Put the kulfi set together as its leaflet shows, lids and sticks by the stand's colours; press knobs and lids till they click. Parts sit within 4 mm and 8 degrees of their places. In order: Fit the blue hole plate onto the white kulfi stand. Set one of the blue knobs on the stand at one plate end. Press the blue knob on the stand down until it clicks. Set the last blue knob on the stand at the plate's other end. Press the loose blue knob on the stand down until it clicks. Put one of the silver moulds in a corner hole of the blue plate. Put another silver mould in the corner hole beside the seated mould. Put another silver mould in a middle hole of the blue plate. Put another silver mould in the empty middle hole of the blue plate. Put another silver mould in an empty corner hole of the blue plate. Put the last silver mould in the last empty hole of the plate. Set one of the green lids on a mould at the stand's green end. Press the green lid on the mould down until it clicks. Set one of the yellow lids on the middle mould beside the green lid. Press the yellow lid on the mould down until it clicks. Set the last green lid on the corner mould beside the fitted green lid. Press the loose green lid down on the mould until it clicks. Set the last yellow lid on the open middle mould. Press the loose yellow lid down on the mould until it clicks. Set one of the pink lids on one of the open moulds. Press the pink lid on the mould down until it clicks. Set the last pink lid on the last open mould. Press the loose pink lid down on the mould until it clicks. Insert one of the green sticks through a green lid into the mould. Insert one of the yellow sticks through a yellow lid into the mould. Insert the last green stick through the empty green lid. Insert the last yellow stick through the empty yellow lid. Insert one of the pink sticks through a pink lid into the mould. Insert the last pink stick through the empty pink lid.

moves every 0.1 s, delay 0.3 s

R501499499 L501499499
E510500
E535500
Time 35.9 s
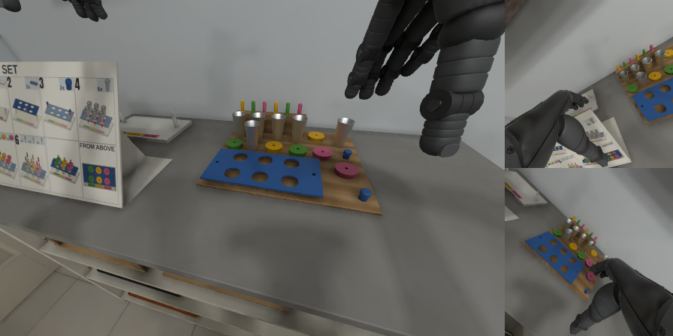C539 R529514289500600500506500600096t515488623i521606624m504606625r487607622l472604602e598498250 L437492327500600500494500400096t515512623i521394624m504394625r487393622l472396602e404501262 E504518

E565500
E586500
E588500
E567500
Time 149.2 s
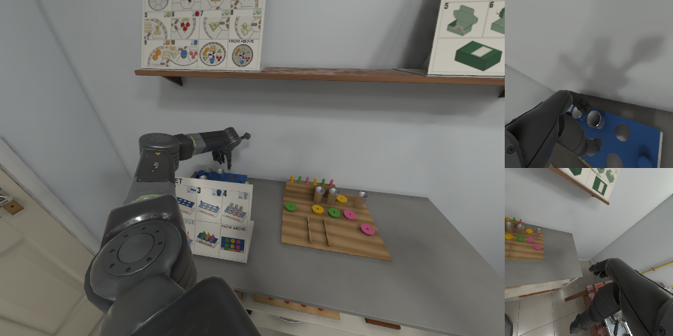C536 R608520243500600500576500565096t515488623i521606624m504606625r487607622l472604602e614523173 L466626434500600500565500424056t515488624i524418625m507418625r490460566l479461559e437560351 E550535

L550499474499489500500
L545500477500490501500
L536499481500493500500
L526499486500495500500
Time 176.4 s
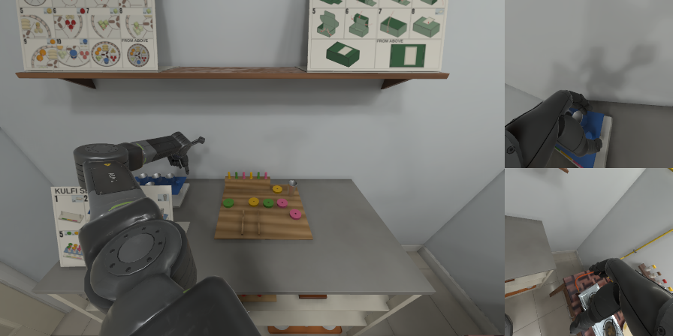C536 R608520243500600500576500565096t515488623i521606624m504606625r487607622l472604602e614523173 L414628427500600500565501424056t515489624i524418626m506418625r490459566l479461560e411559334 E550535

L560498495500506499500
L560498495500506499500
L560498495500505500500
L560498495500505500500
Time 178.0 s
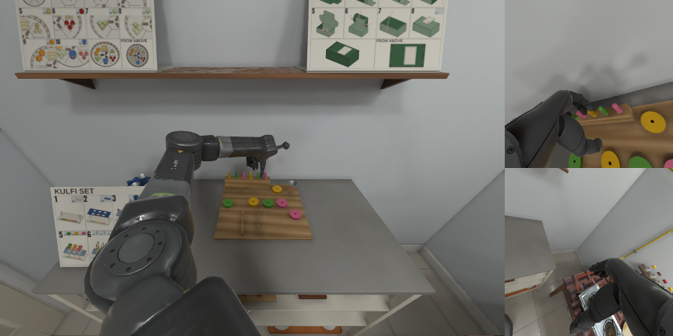C536 R608520243500600500576500565096t515488623i521606624m504606625r487607622l472604602e613523173 L509627421500600500540500408056t515489624i524418626m506418625r490460566l479461560e454560356 E550535

L555498494500505500500
L550499494500505500500
L540503496501504500500
L526508497501503500500
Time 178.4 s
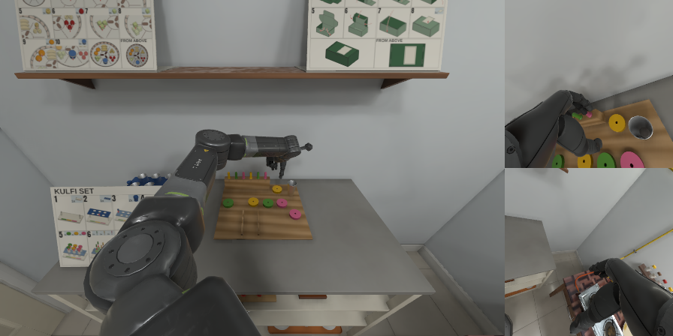C536 R608520243500600500576500565096t515488623i521606624m504606625r487607622l472604602e613523173 L533626419500600500532500405056t515489624i524418626m506418625r490460566l479461560e473561357 E550535

L514511498
L504509499
L500506499
L499505499
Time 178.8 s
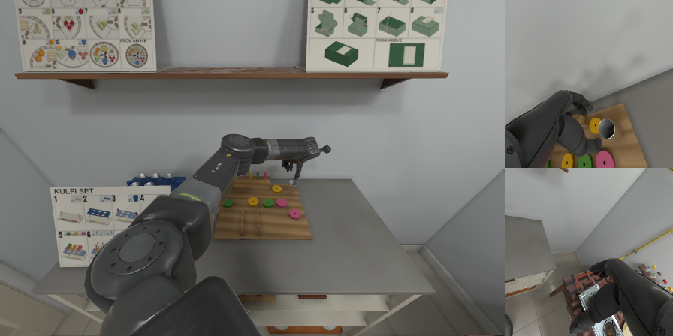C536 R607520243499600500576500565096t515488623i521606624m504606625r487607622l472604602e612523173 L550629418499600500526500403056t515489624i524418626m506418625r490460566l479461560e490564354 E550535

L499503500
hold
L500499499
hold
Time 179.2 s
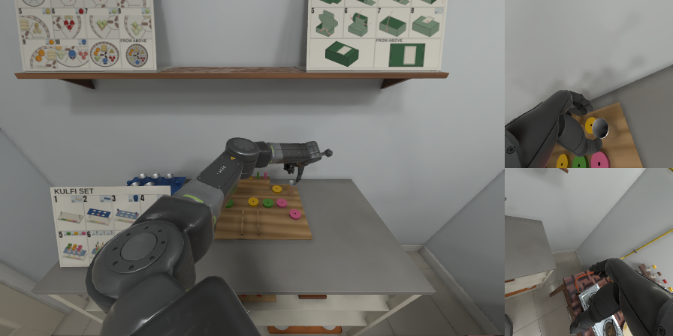C536 R607520243500600500576500565096t515488623i521606624m504606625r487607622l472604602e613523173 L551632418499600500526500403056t515489624i524418626m506418625r490460566l479461560e491566354 E550535

L499499499
hold
hold
hold
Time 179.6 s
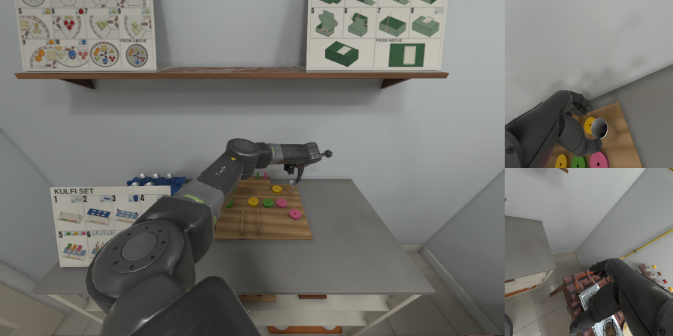C536 R607520243499600500576500565096t515488623i521606624m504606625r487607622l472604602e613523173 L551632418500600500526500403056t515489624i524418626m506418625r490460566l479461560e491566354 E550535

hold
hold
L498499499
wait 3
L498507498
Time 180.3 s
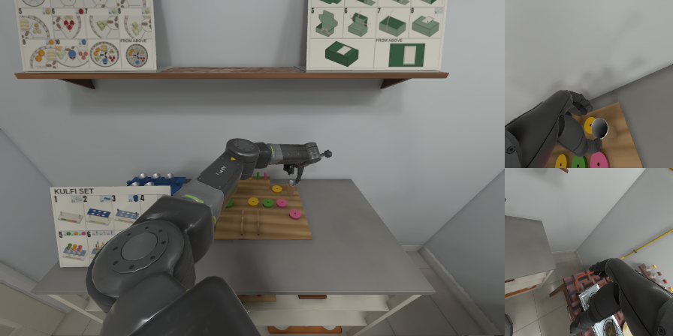C536 R607520243499600500576500565096t515488623i521606624m504606625r487607622l472604602e613523173 L551632418500600500526500403056t515489624i524418626m506418625r490460566l479461560e490566354 E550535

L497516498500499499500
L497522498
L499522498t500497500i500503500m500503500e506509497
L499519499t500492500i500505500m500505500
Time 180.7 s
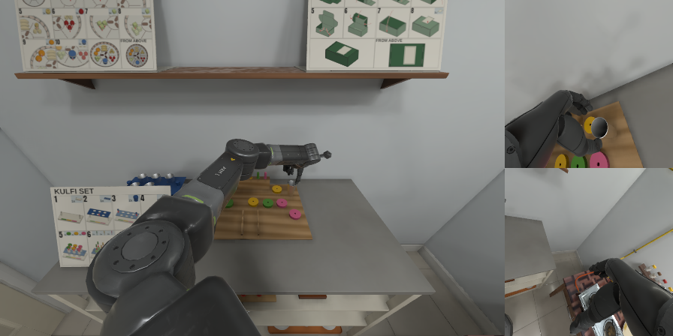C536 R607520243499600500576500565096t515488623i521606624m504606625r487607622l472604602e613523173 L550635418500600500526500403056t515489624i524418626m506418625r490460566l479461560e490566354 E550535

L499514499t500494500i500505500m500505500
L499507499t500496500i500505500m500505500
Lt500496500i500505500m500505500
Lt500496500m500504500
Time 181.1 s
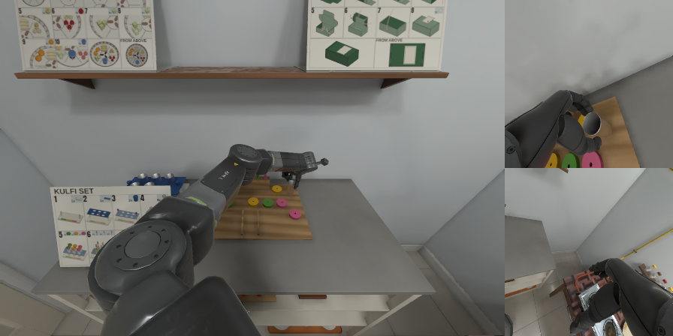C536 R607520243499600500576500565096t515488623i521606624m504606625r487607622l472604602e613523173 L550643417500600500527500404047t515484625i524422626m506422625r490460566l479461560e492570353 E550535

Lt500495499i499503499m500503499
Lt501486497i499508498m500506498r500500498l500500498
Lt502478495i499511498m500510497r500500497l501500497
Lt502482496i499509499m500508498
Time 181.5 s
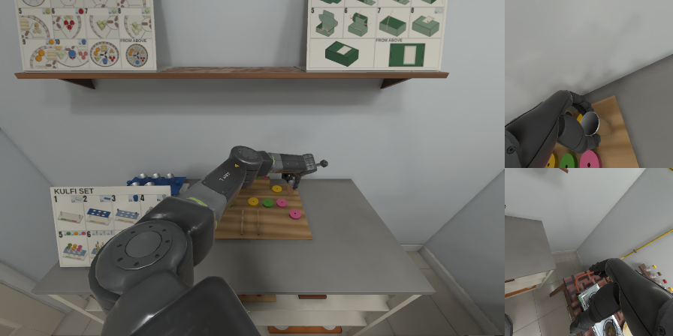C536 R607520243499600500576500565096t515488623i521606624m504606625r487607622l472604602e613523173 L550645417500600500527500404040t515481625i524426626m506427625r490460566l479461560e492571353 E550535

Lt501483496i499510498m499508498r500500497l501500497
Lt501486497i499508498m499507498r500500497
L499492499t500490498i499507499m500505499l500500498
L498480499t500491498i499506499r500500497l500500498
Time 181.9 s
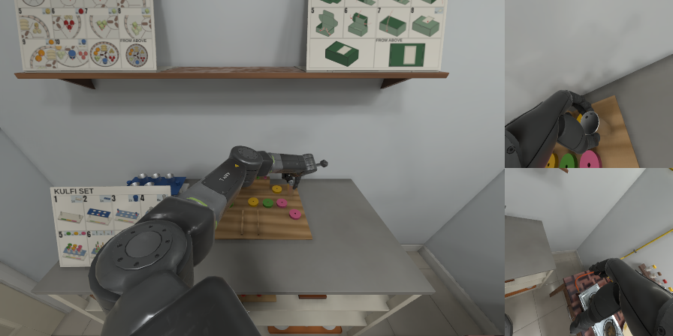C536 R607520243499600500576500565096t515488623i521606624m504606625r487607622l472604602e613523173 L550645417500600500527500404036t515479624i524427625m507428625r490460563l479461557e492571352 E550535

L494468500500503500500t500491499m500504499l500500498
L487461500500509500500i499505499r499499497l500499498
L478459500500514500500t501491499l500499498
L472459500500517500500e449476508
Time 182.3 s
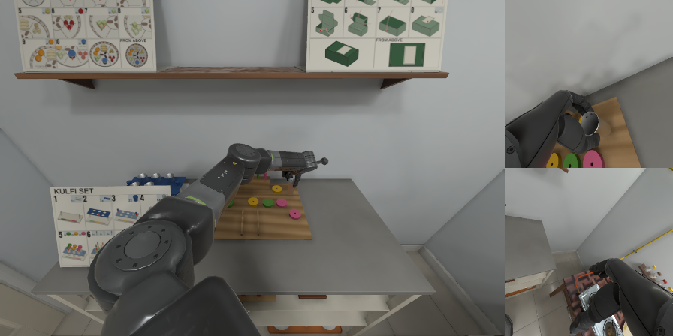C536 R607520243499600500576500565096t515488623i521606624m504606625r487607622l472604602e613523173 L549640417500600500527500404037t515480624i524427625m506428625r491460559l479461554e491570353 E550535

L469460500500519500500t501492498m500503499r500499499l500499499e448477505
L468461500499519500500t501493499i500504500r500498499
L471464499499518500500r500498500l500499500
L474466500500516500500t500491499i500505499
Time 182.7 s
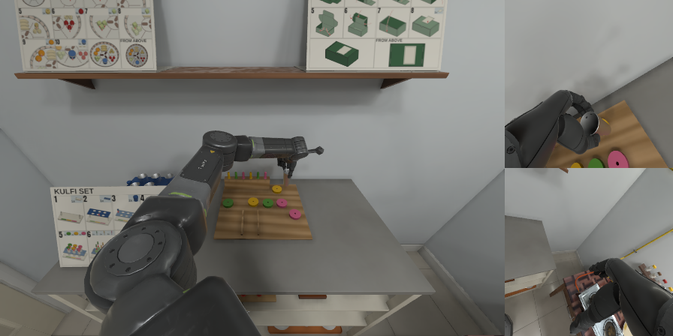C536 R607520243499600500576500565096t515488623i521606624m504606625r487607622l472604602e613523173 L541624418500600501507501400037t515480624i524427625m506428625r490459557l479460552e475561357 E550535

L479472500500514500500r500499500l500499500
L484480499500510500500t500492499i499504499
L491487499500506500500t501493499
L496494499
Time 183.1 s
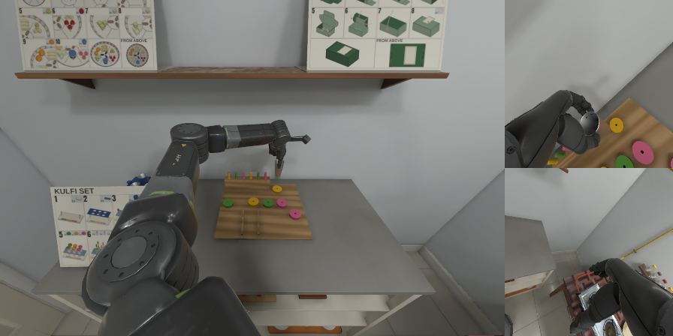C536 R608520243499600500576500565096t515488623i521606624m504606625r487607622l472604602e613523173 L530610418500600500482501402037t515480624i524428626m506428625r490457557l478459552e456555356 E550535

L499497499r500501500l501501500
hold
hold
hold
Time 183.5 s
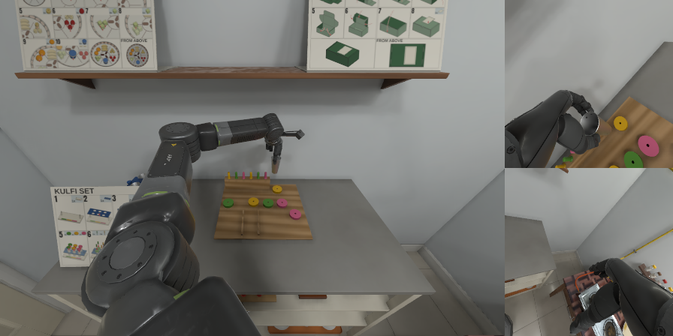C536 R608520243500600500576500565096t515488623i521606624m504606625r487607622l472604602e613523173 L526606418500600500475500403038t515480624i524427625m506428625r490457557l478458552e451554355 E550535

B495505504
B486515510
B475525517
B466533523
B460539527
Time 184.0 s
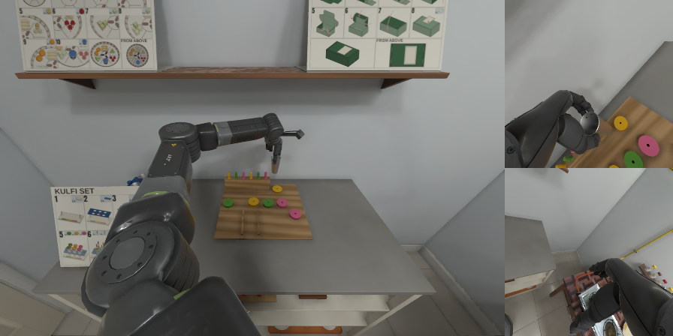C536 R607520243499600500576500565096t515488623i521606624m504606625r487607622l472604602e612523173 L526606418500600500475500403038t515480624i524427625m506428625r490458557l478459552e449554355 E550535

B456543529
B456543530
B459540528
B465535524
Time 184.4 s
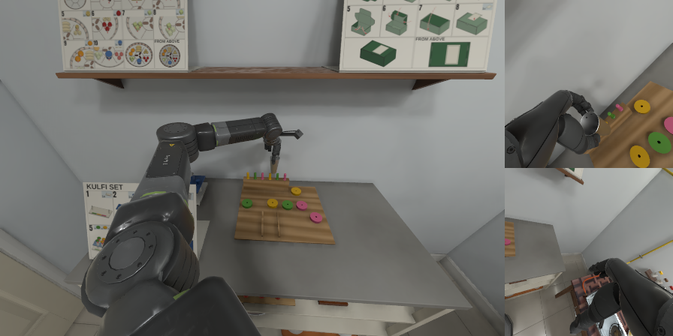C536 R606520243500600500576500565096t515488623i521606624m504606625r487607622l472604602e612523173 L524606418500600500475500403038t515480624i524427625m506428625r490458557l478459552e448554355 E550535

B472527519
B481518514
Lt500492499r500499500 B492508506
hold
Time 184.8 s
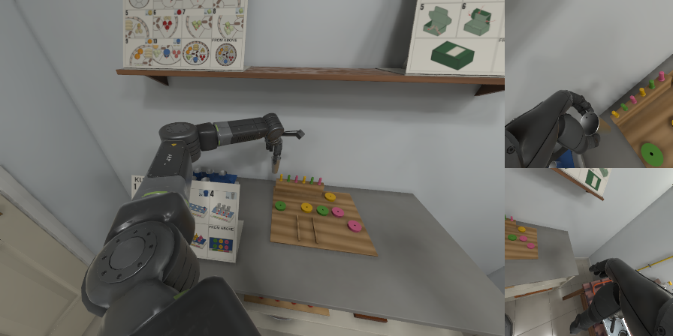C536 R608520243500600500576500565096t515488623i521606624m504606625r487607622l472604602e615524172 L527606418501600500475500403038t515480624i524427625m506428625r490458557l478459552e452554355 E550535

hold
hold
hold
hold
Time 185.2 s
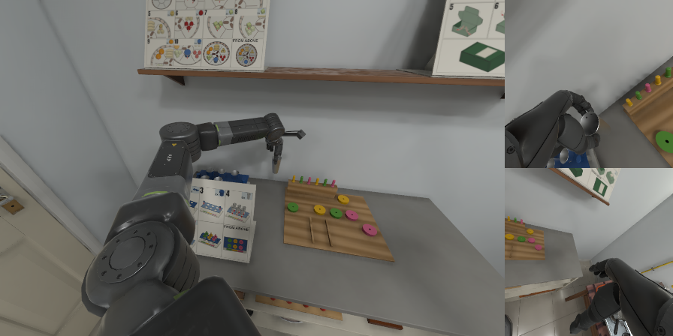C536 R609520243500600500576500565096t515488623i521606624m504606625r487607622l472604602e615524172 L528606418501600500475500403038t515480624i524427625m506428625r490457557l478459552e453554355 E550535

hold
hold
hold
hold
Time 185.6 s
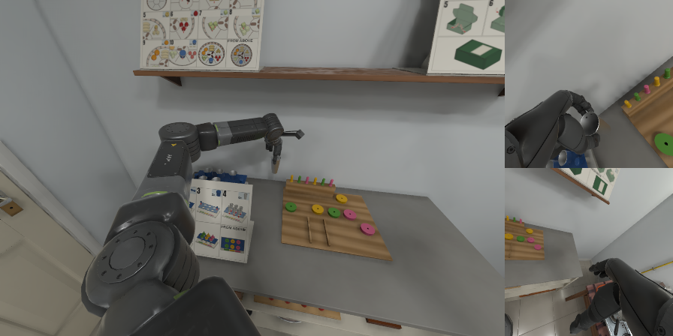C536 R607520243499600500576500565096t515488623i521606624m504606625r487607622l472604602e613523173 L526606418500600500475500403038t515480624i524427625m506428625r490457557l479459552e450554355 E550535

hold
L487500499500504500500
L473502500500509500500
L458503500500513500500
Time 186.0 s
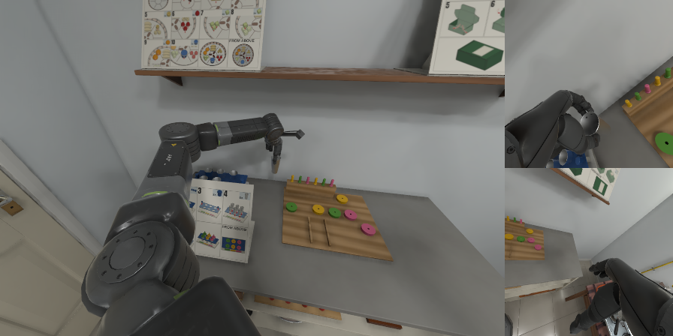C536 R608520243500600500576500565096t515488623i521606624m504606625r487607622l472604602e613523173 L526606418500600500475500403038t515480624i524427625m506428625r490457557l479459552e450554355 E550535

L451503499500516500500
L447502500500518500500
L447501500500519500500
L448500500500519500500
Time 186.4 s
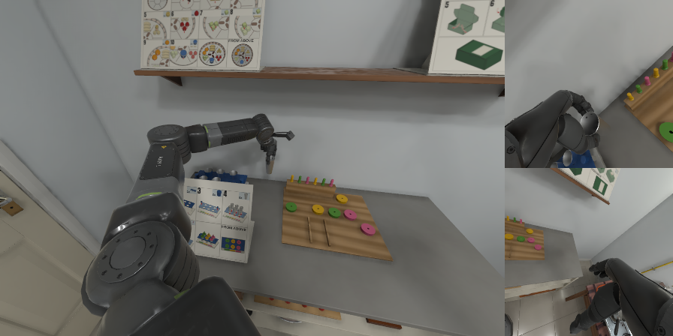C536 R607520243499600500576500565096t515488623i521606624m504606625r487607622l472604602e613523173 L517607418500600500465500406038t515480624i524427625m506428625r490457557l479459552e441556352 E550535

L450501500500519500500
L451504500500518500500
L453508500500517500500
L458512500500516500500
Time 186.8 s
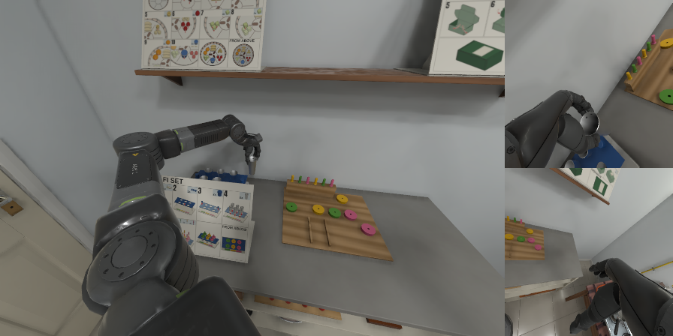C536 R608520243500600500576500565096t515488623i521606624m504606625r487607622l472604602e613523173 L496609418500600500442500418038t515480624i524427625m506428625r490457557l479459552e425557345 E550535

L467516500500514500500
L478518499500510500500
L487517499
L495513499t500493499m501502500
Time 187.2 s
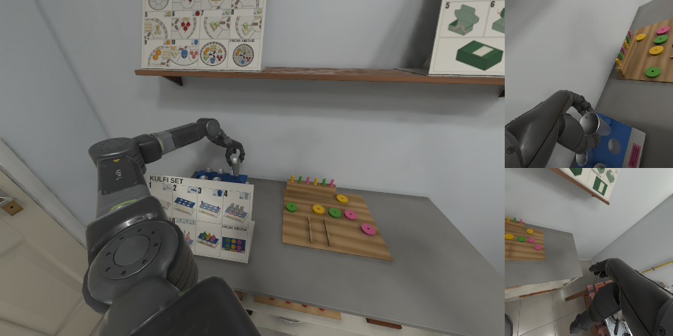C536 R608520243500600500576500565096t515488623i521606624m504606625r487607622l472604602e614523173 L475613418500600500423500437038t515480624i524427625m506428625r490457557l479459552e416558338 E550535

L499509499
L502506499
L501504499
L501502499l500500501
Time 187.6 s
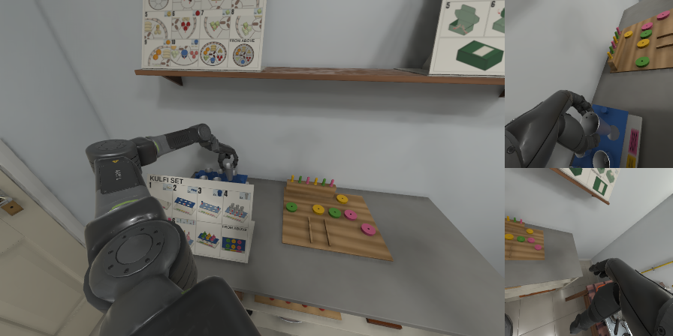C536 R608520243500600500576500565096t515488623i521606624m504606625r487607622l472604602e614523173 L470620418501600500419500442038t514480624i524427625m506427625r490457557l479459552e416559338 E550535

Lr499501501
hold
Lt501494499
hold
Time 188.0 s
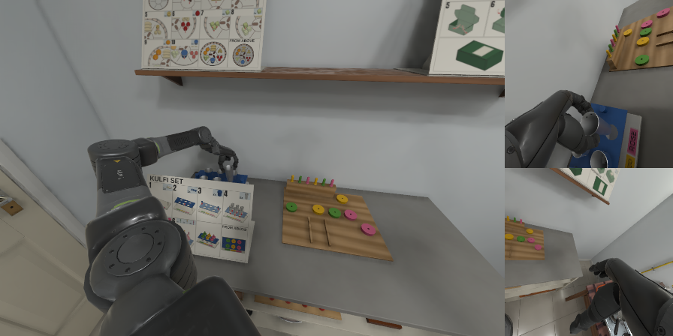C536 R608520243500600500576500565096t515488623i521606624m504606625r487607622l472604602e614523173 L470621418500600500419500442038t514480624i524427625m507427625r490457557l478459552e416559338 E550535

hold
Lt501493499
L500501499t501492499
L499511500
L499522500r500499499
L500531500
